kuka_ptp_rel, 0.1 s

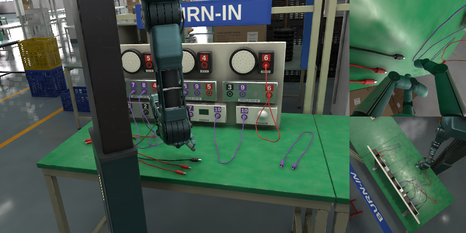R joints -82 -18 117 -5 -101 107, 209 142 64, 64 -31 -71, 64 -30 71, 37, tips 0 30 106, 22 13 153, -22 13 152. Torso joints 770. Base. Camera -232 -895 676, 32 87 -39, 93 -37 -7

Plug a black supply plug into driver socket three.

PTP_REL {A1 -0.16, A2 -0.07, A3 -0.62, A4 0.01, A5 0.68, A6 0.22}
GRIP(37.8)
